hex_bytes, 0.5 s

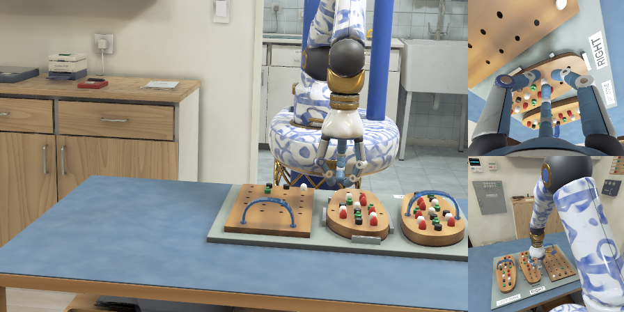R 232 394 1443, 1 100 -1, 94 0 35, 21, tips 0 -19 146, 16 9 146, -16 9 147. Base. Camera 1269, 1 24 97, 100 -3 0

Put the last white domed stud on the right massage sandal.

C1969E81481B802850DA4800800800800800800800800800800800800
